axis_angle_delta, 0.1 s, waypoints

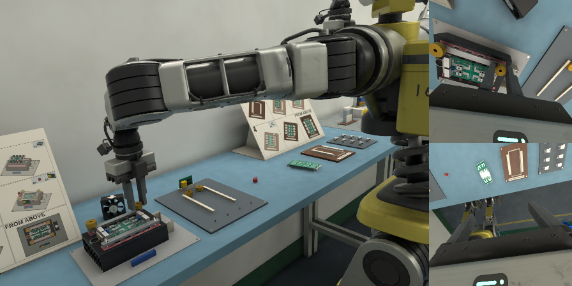R 298 -286 362, 0 0 -100, 0 -100 0, 110. L 448 398 77, -1 0 -100, 10 -99 0, 23. Base. Camera -232 709 428, 73 -62 -28, -66 -75 -7

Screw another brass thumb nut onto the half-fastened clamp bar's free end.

right position: 0.0 0.0 0.0
left position: 0.0 0.0 0.0; rotation: 0.00 0.00 -1.00 17.0; gripper: 1.1
base: 0.0 0.0 0.0
